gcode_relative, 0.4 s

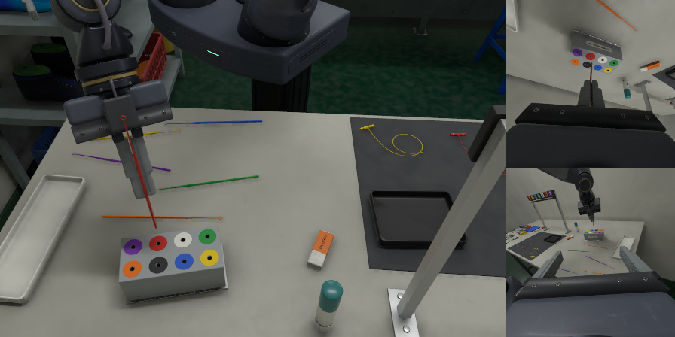R 435 -21 218, 35 92 -18, 93 -37 -8, 110. L 596 365 156, 25 50 -83, -90 44 -1, 3. Camera 759 691 547, -51 -45 -73, -65 76 -1

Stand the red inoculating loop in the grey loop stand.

T2 G91 G1 X3.6 Y3.6 Z-2.1 A0.3 B0.0 C-0.2 S4.6
